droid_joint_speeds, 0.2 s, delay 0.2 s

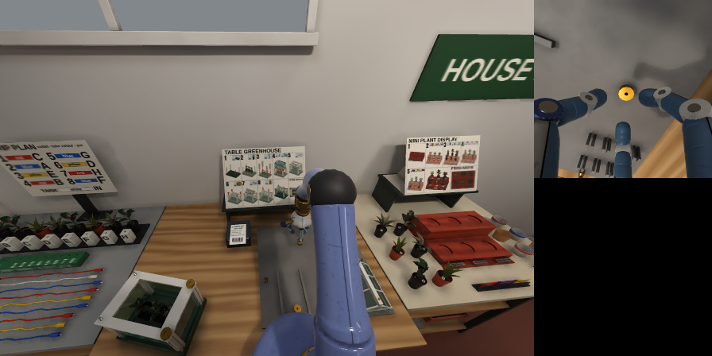R joints 3 38 -5 99 5 43 -2, 537 -55 103, -1 0 -100, 99 -15 -1, 40, tips 0 -28 146, 24 14 146, -24 14 147. Torso joints 584. Base. Camera 28 142 805, 81 -8 -58, -9 -100 0

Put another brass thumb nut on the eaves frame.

[0.04, 0.08, 0.03, -0.03, 0.01, -0.05, -0.06, 0.72, 0.000, 0.000, 0.000, 0.000, 0.000, 0.000, 0.000, 0.000, 0.000, 0.000, 0.000, 0.000, 0.00]
